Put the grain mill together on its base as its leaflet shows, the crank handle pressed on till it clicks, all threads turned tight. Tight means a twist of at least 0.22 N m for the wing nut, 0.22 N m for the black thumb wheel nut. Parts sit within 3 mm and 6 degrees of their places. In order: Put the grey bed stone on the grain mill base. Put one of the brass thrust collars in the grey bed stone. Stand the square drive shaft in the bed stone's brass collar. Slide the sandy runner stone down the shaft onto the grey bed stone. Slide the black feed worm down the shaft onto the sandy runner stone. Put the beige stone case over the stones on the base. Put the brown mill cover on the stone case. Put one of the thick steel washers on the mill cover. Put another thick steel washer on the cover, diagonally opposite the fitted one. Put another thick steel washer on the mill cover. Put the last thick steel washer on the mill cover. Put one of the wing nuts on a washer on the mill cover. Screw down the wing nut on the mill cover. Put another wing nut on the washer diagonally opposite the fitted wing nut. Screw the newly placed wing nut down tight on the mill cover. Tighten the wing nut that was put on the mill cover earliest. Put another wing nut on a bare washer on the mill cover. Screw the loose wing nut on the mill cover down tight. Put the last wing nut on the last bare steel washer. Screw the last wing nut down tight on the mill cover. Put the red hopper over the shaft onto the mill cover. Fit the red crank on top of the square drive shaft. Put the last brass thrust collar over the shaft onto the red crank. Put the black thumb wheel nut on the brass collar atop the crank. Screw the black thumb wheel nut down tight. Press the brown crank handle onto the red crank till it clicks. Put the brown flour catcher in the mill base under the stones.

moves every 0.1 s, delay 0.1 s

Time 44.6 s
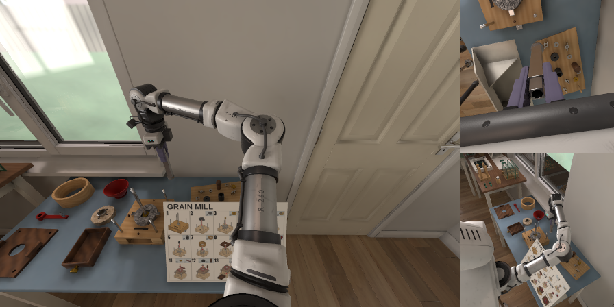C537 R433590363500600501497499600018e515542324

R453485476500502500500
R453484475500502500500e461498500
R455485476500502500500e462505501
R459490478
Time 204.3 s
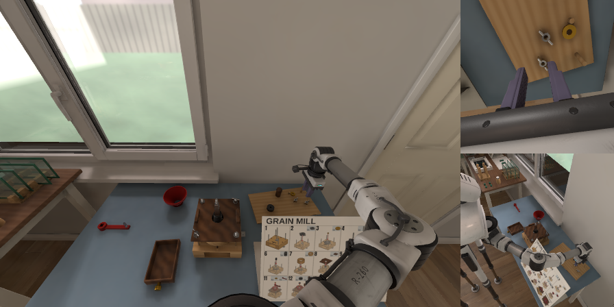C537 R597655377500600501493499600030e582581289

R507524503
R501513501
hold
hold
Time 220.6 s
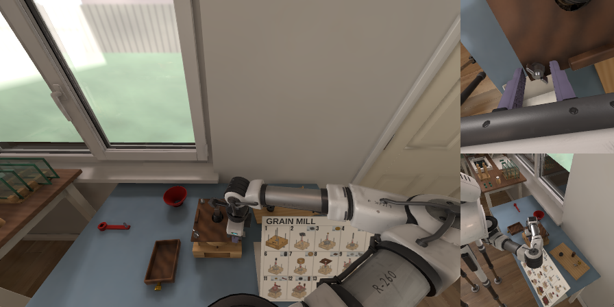C537 R506641318499600499518501598036e585558280

R500500500
hold
hold
hold
hold
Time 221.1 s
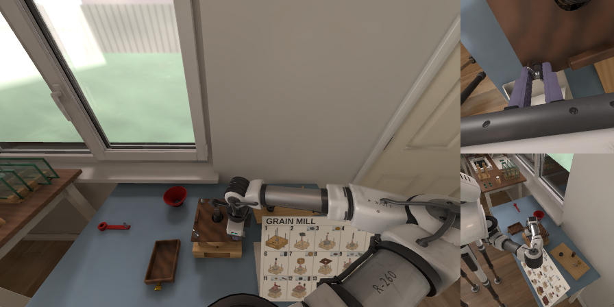C537 R506641318499600499518501598015e585558280

hold
hold
R500500499500522499500
R500500499500545499500
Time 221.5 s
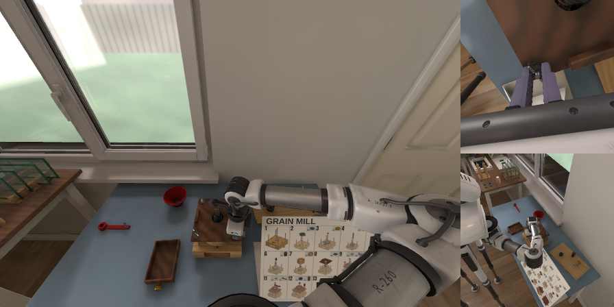C537 R506641318500600499529501596014e584558280

R500500499500556500500
R500500499500555500500
R500500499500544500500
R500500499500531500500
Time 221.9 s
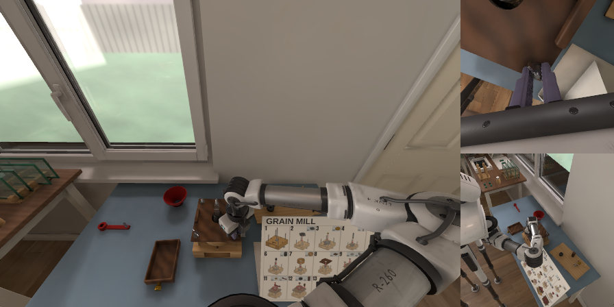C537 R506641318500600499586501552014e584557280

R500500499500525500500
R500500499500524500500
R500500499499524500500
R500500499499523500500
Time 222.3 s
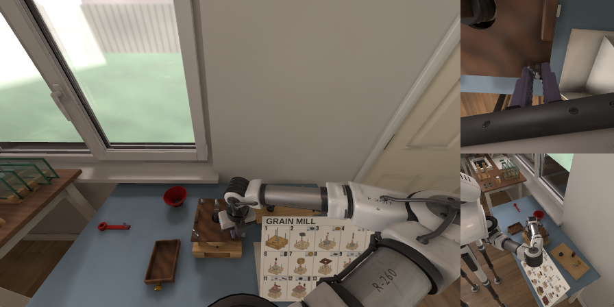C537 R506641318500600499598500520014e584556280

R500500499500518500500
R500500499500513500500
R500500499500510500500
R500500499500509500500
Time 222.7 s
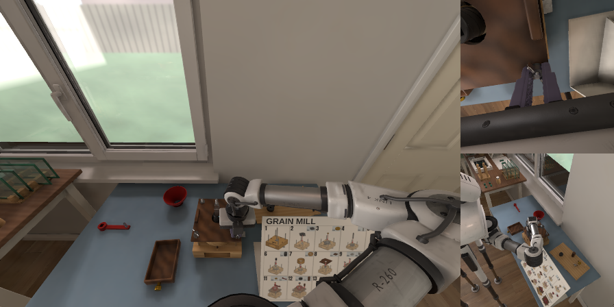C537 R506641318500600499600500501015e584556280

R500500500500499500500
hold
hold
hold
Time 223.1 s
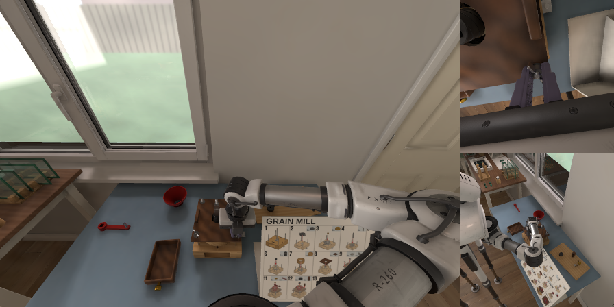C537 R506641318500600499600500502014e584556280

hold
R500500500500500500512
hold
hold
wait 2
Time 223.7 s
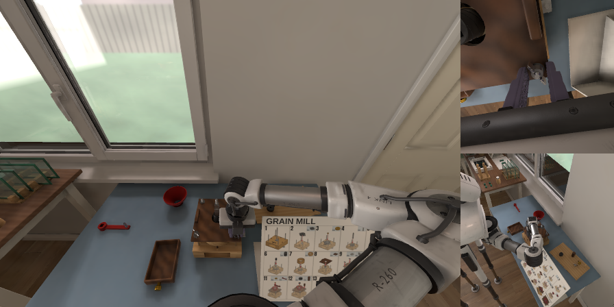C537 R506641318500600499600500502026e584556280

hold
R500489500
R500477500
R502462501
R507455505500501500504
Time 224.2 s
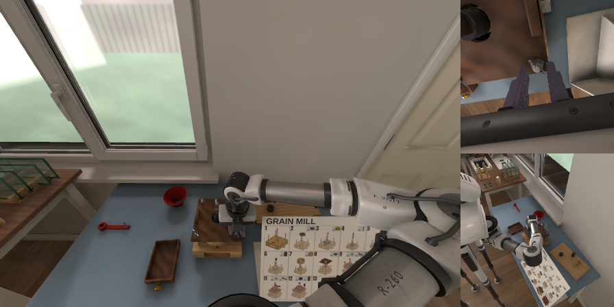C537 R506633318500600499600500502026e584551277

R519463514500504500500
R532479524500507500500
R540499530499509500500
R541515531500509500500
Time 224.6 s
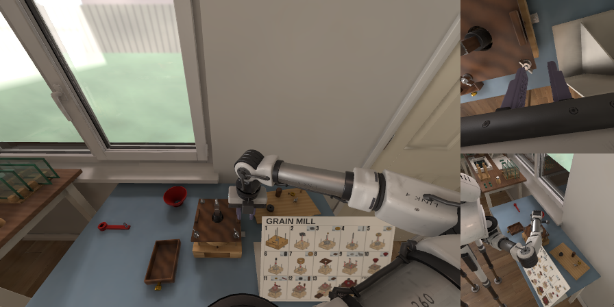C537 R518623327500600499600500494030e586548269

R541523531500509500500
R541525531500509500500
R541526531500509500500
R541526531501509499500
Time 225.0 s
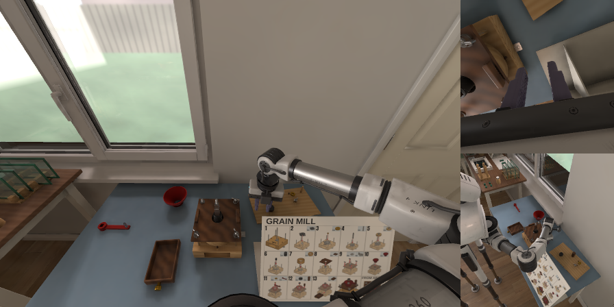C537 R535633340499600499598501481030e588555269

R541525531501509499500
R541525531501509499500
R541526531501509500500
R541526531501509500500
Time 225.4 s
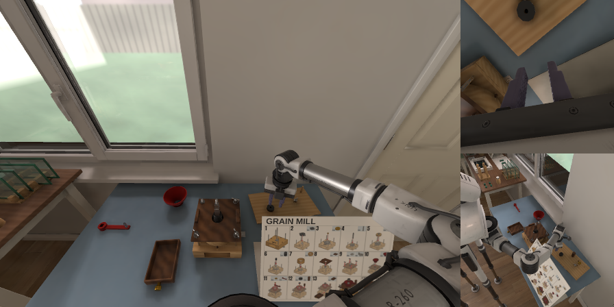C537 R552643353500600500595500468030e588562273

R541525531500509499500e497523516
R541525532500509499500
R541526532501509499500
R541526531501509499500
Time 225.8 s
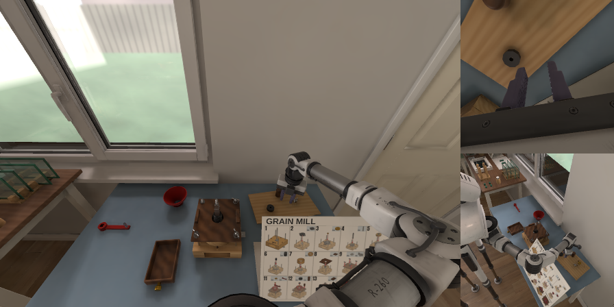C537 R570653367500600500590500456030e586572280

R540525530501508500500
R537523529501508500500
R529518523500507499500
R520513516500504499500
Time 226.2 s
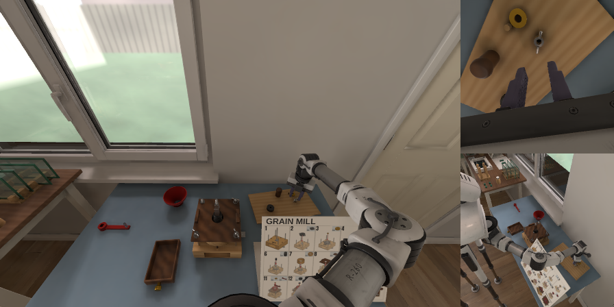C537 R585662378500600500584500446030e581581290

R510507508501502499500
R503502503
hold
hold
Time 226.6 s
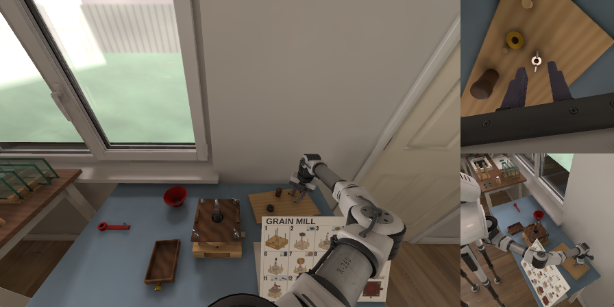C537 R587664381501600501583500445030e579582293

hold
hold
Re499495503
Re498488505
R499500501e496481508
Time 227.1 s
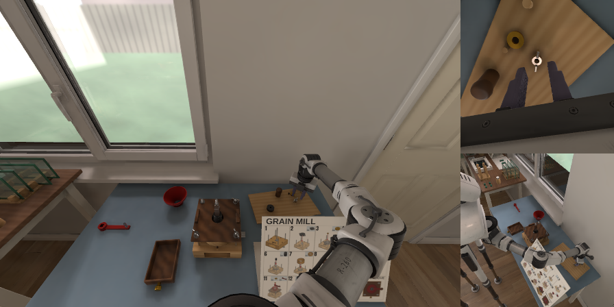C537 R587664381501600501583500445030e579581293

Re494480509
Re493478510
hold
hold
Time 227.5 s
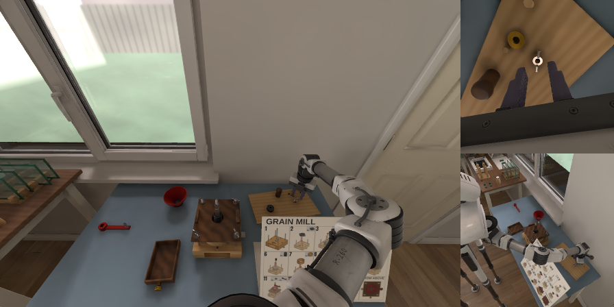C537 R587664381501600501583500445030e577572296

hold
hold
R500507500
R501514500
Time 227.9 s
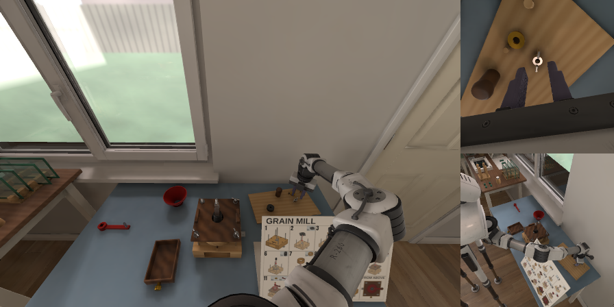C537 R587664381501600501583500445030e577573296

R501519500
R500520500
R500516500
R500511500
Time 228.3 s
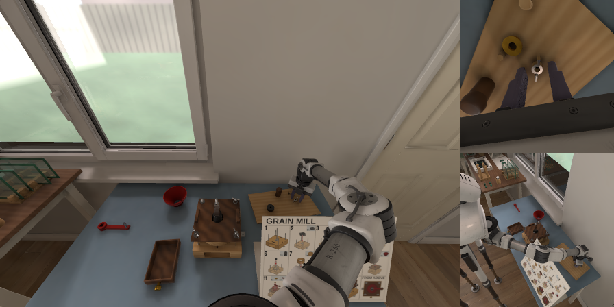C537 R588672381501600501583500445030e576577298

R500505500
R500502500
hold
R500500500499500500470
hold
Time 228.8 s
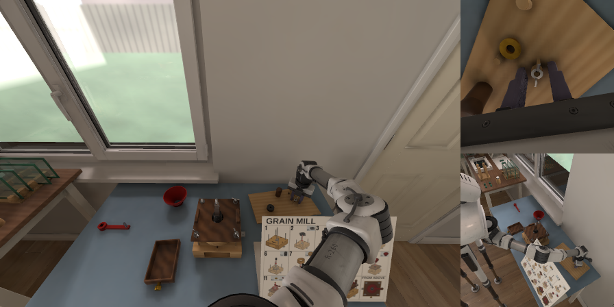C537 R588673381501600501583500445030e575578298

R500500500500500500500
hold
hold
hold
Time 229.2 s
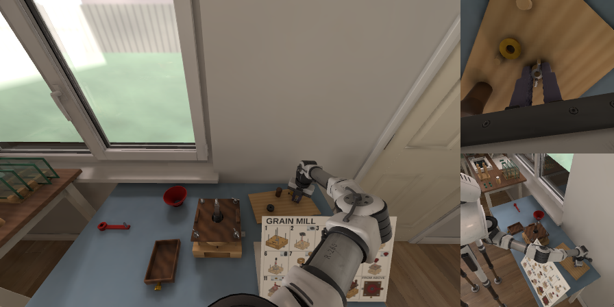C537 R588673381501600501583500445014e576578298

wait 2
R500490500
R499478500500499500500e501481498
R495463499500497500500e503471494
R489455498500495500500
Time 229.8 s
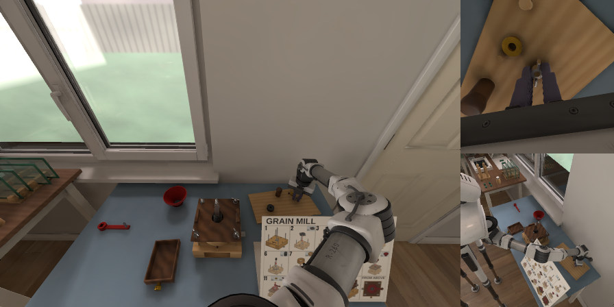C537 R587668381501600501584500445014e576572297

R478456495500490500500
R469462493499485500500
R463474492499482500500
R461482492499481501500
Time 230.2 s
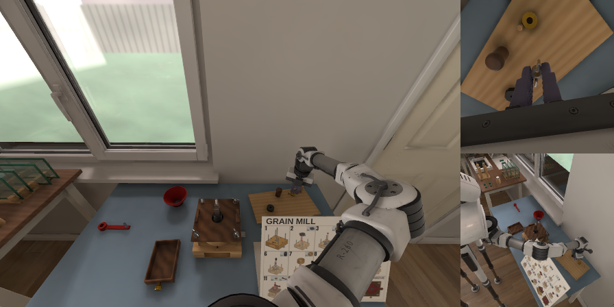C537 R577650378502600501592499460014e577559293

R461488492500481501500
R461489492500481500500
R460491491500481500500
R460491492500481500500
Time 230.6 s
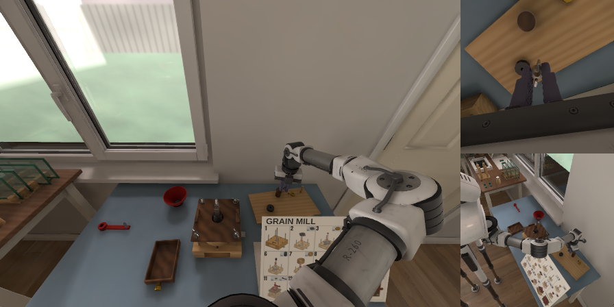C537 R561646374501600501599499487014e576553291

R461491492499481501500
R461490492499481501500
R461490491500481500500
R461491491500481500500
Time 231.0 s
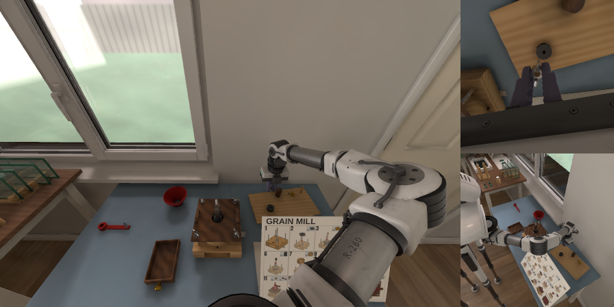C537 R544642371501600501599499515014e574549292

R461491492500481500500e497502505
R461490492499481500500e499507505
R461490492500481500500
R460490492500481500500
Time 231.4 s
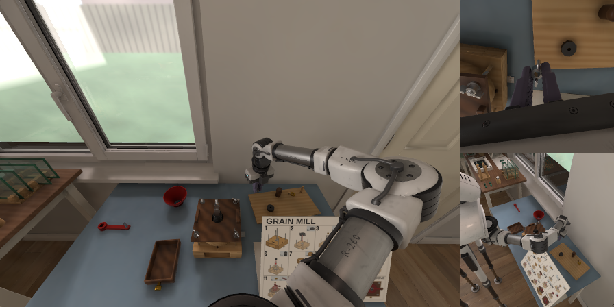C537 R527638367501600501591499542014e573550295

R460490492500481500500
R461491491499481501500
R461491491499481501500
R461491491500481500500
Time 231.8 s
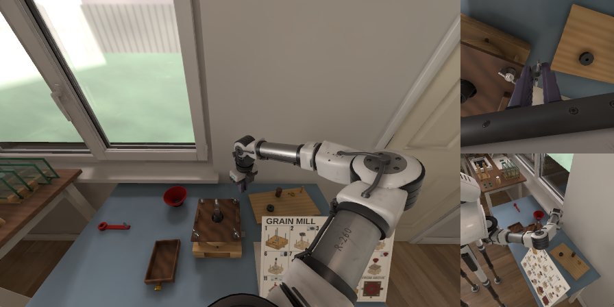C537 R511634363500600500576500565014e568548300

R461490492500481500500e490509515
R461490492500482500500e491515516
R461491492500482500500
R461491492500481500500
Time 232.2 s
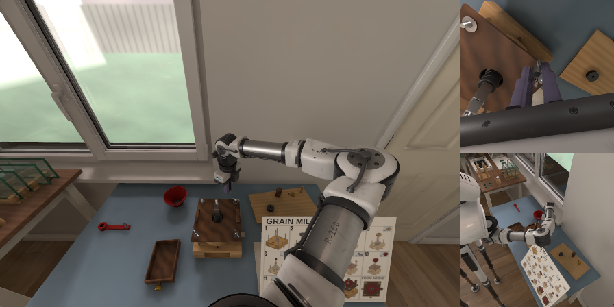C537 R494630359500600500555499583014e563551306

R461490492500481500500
R461492491500481500500
R463501492500482501500
R467512493500484501500
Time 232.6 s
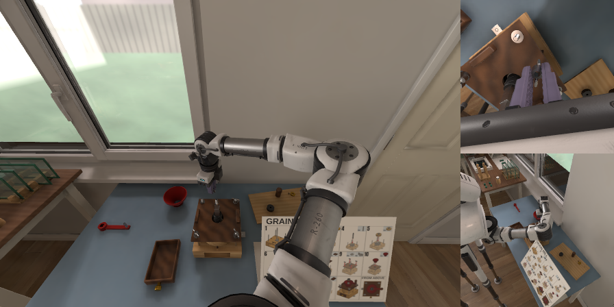C537 R478627356501600501530499595014e554551313

R480519496500490500500
R491519498500496500500
R499512499
R500504500
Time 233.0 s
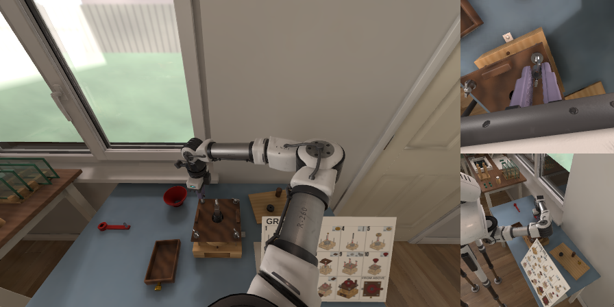C537 R471634354500600500518500598014e551555317

hold
hold
hold
R500502500
R500505500
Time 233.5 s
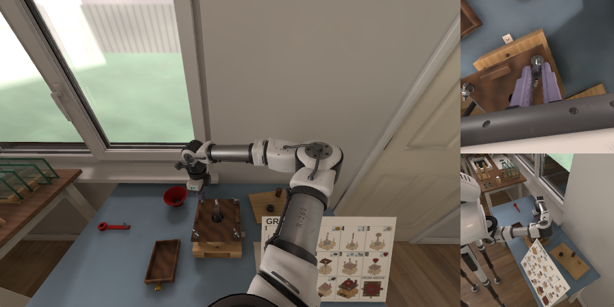C537 R471634354500600501519499598014e551555317

R500506501
R500506501
R500506500
R499506500
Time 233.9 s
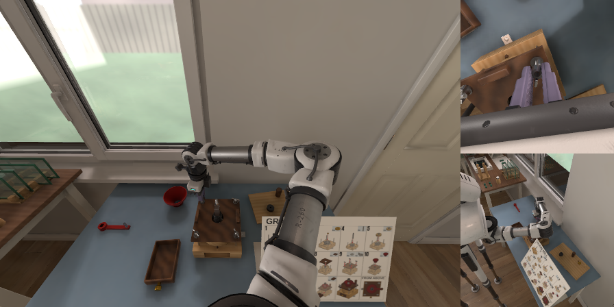C537 R471637355500600500519500598014e550557317

R500506500
R500506500
R500506500
R500506500
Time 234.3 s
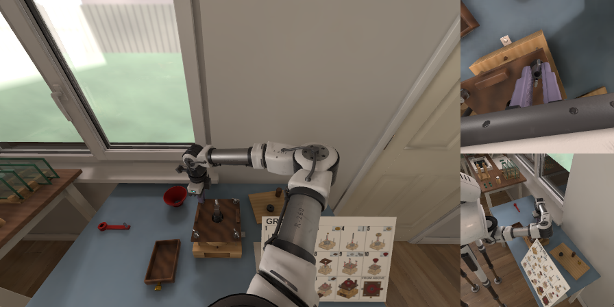C537 R470639355500600501519499598014e550558318

hold
hold
R500501500500519500500
R500501500500538500500
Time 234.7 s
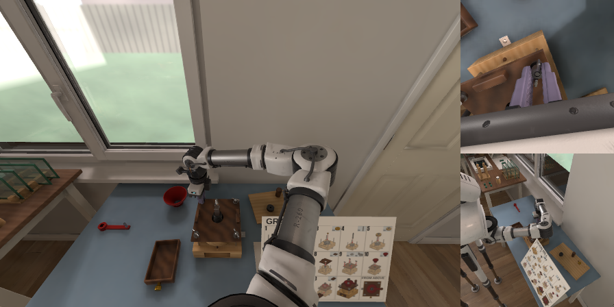C537 R471640355500600501521499598014e550558318

R500501500500547501500
R499501500500549501500
R499501500500549500500
R499501500500545500522
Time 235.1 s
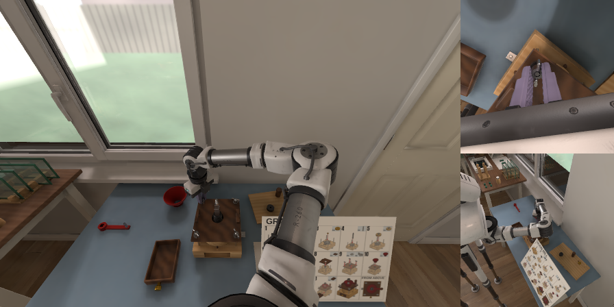C537 R471640355500600500578500563014e549555318

R500501500500528500500
R500501500500511500500
hold
hold
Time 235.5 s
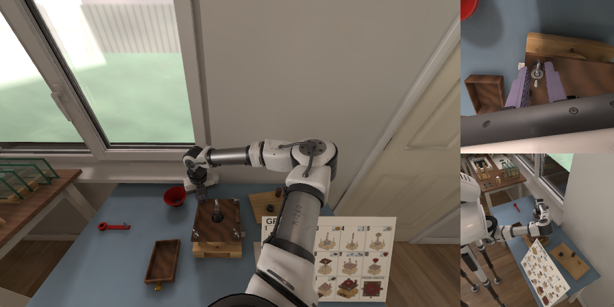C537 R471640355500600500595500533036e549554318

hold
hold
hold
R500500511500497500500
R502499521500494500500
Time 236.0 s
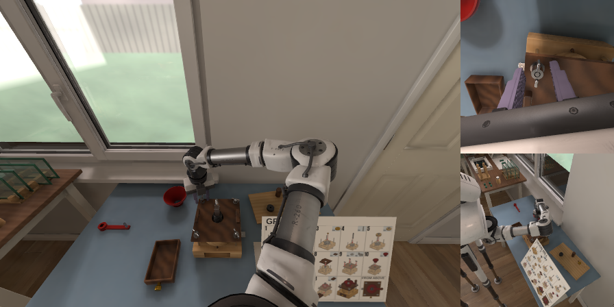C537 R471640356500600501594500535036e548555318

R506500523500492500500
R511500518500492500500
R516500508500493500500
R519500499500493500500
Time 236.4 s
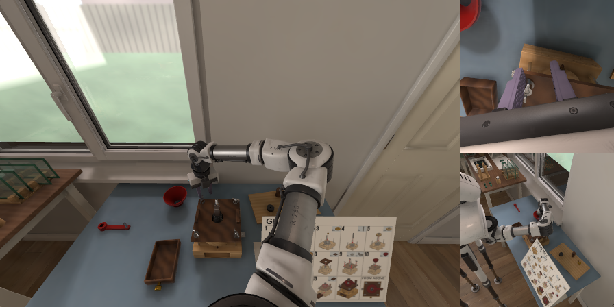C537 R474640363500600500589500545037e549557318

R519500489500493500500
R516500482500493500500
R508500478500492500500
R501499478500492500500
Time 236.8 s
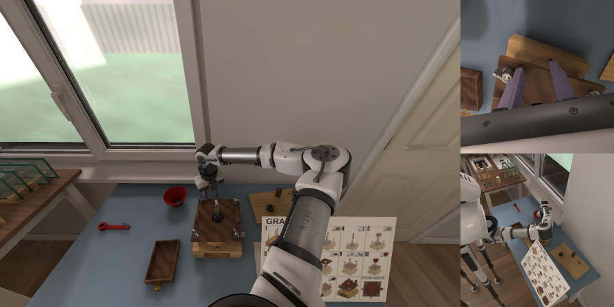C537 R481640357500600500584500554036e556555313

R491500483500492500500
R484500490500493500500
R479501498500493500500
R477500507500492500500
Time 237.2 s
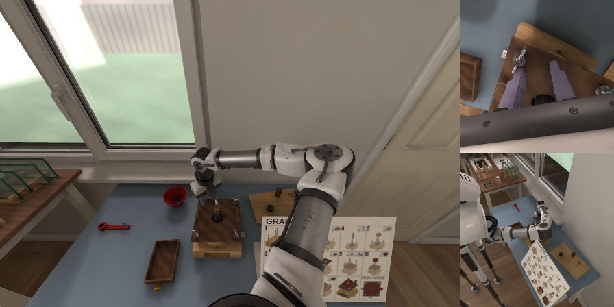C537 R475640353500600501578500563036e553555315

R479500516499492500500
R483500521500493500500
R491500523500493500500
R501501522500493500500
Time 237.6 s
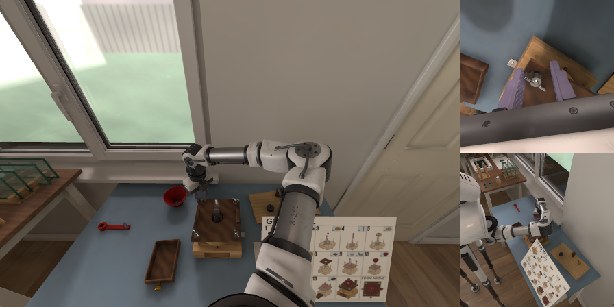C537 R469640360500600500570500571036e546557320

R510500517500493501500
R517500510501493501500
R521500500501493500500
R522500491500492500500
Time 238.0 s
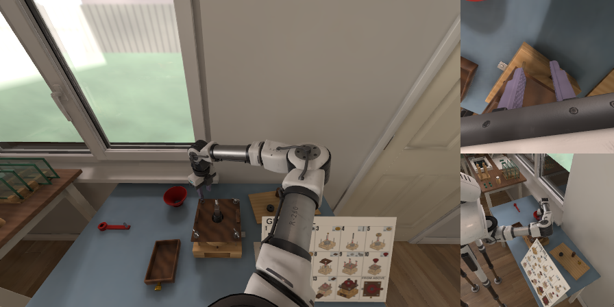C537 R474640364499600501563500578036e549559318

R519500485500492500500
R513500481500493499500
R502500480500493499500
R493500482499492500500
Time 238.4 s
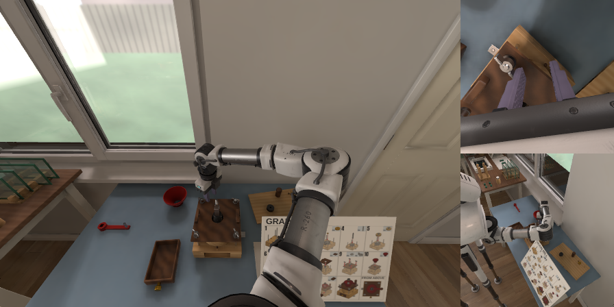C537 R479640358500600501554499584036e555557314

R484501488499492500500
R478501495500492500500
R474500504500493500500
R475500511499493500500
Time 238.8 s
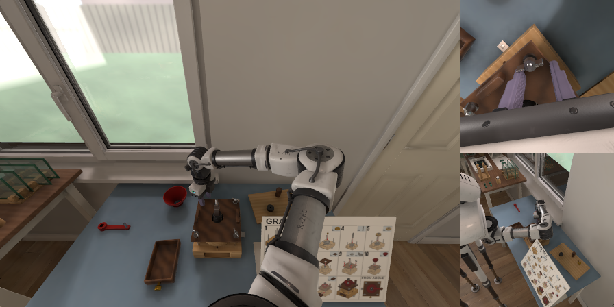C537 R472641355500600500544499590036e550558318

R480500517500493501500
R489500520500493501500
R500500520500493500500
R508500517500492500500
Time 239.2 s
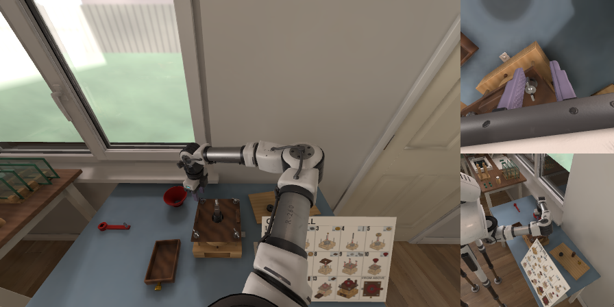C537 R467641363500600500534500594037e544560322

R517500511501493500500
R522500504501493500500
R524500495500493500500
R521500489500492500500
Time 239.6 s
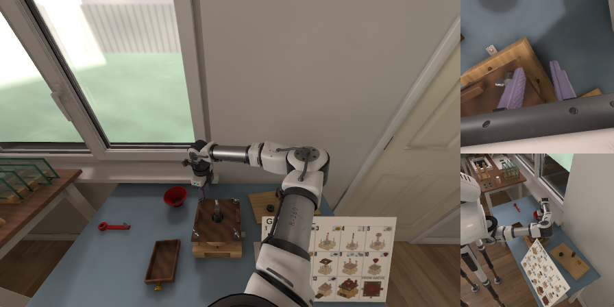C537 R474641365500600500524500597036e550561319

R514501484500492500500
R504500481500492500500
R493500482500493500500
R484500485500493500500
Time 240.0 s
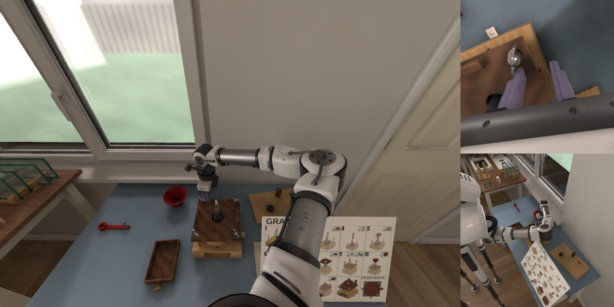C537 R477641358499600501513499599036e554559315

R476500491500492500500
R472500498499492500500
R473501506499493500500
R479501513500493500500
